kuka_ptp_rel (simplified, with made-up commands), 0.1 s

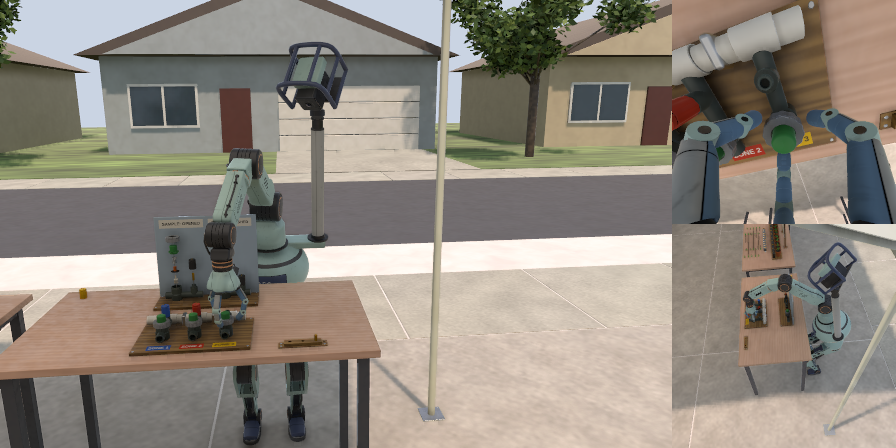R joints 10 40 74 2 55 -55, 572 -107 67, 0 0 -100, 72 69 0, 59, tips 0 -37 146, 33 19 146, -32 19 147. Torso joints 160. Base. Camera 2027 84 685, -97 9 -23, 10 100 -1

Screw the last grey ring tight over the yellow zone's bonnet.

PTP_REL {A1 0.00, A2 0.00, A3 0.01, A4 0.03, A5 -0.01, A6 -1.71}
GRIP(59.1)
